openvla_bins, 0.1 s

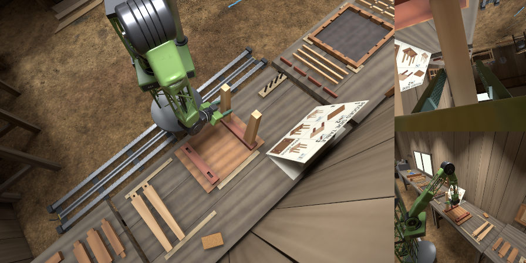R 145 -128 1059, 72 -38 58, -64 -67 36, 65. Base. Camera 1157, -13 -37 -92

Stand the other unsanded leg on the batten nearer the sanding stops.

128 128 128 128 128 128 159 128 128 128
